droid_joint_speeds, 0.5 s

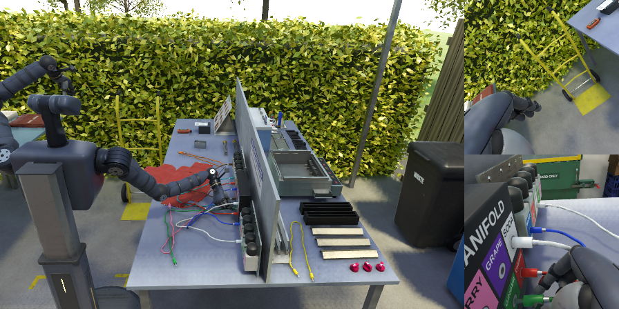R joints 27 22 56 64 -64 -96 140, 246 -743 62, -14 -63 -76, -98 21 0, 1, tips 9 35 124, 16 57 126, 6 46 62, -10 44 55, -22 42 50. L joints 129 33 -82 85 91 -99 52, 530 143 589, 0 0 -100, -100 0 0, 96, tips 15 12 123, 21 -106 124, 4 -106 125, -13 -107 122, -28 -104 102. Torso joints 761. Base. Camera -1118 -630 1081, 89 -7 -45, -6 -100 4

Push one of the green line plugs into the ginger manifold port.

[0.02, 0.03, 0.00, -0.06, 0.00, 0.02, 0.02, 1.00, 0.000, 0.017, -0.008, 0.003, -0.017, -0.012, 0.000, 0.000, 0.000, 0.000, 0.000, 0.000, 0.000, 0.000, 0.000, 0.00, -0.01, 0.00, 0.00, 0.00, 0.00, 0.00, 0.00, 0.000, 0.000, 0.000, 0.000, 0.000, 0.000, 0.000, 0.000, 0.000, 0.000, 0.000, 0.000, 0.000, 0.000, 0.000, 0.000, 0.000, 0.000, 0.000]
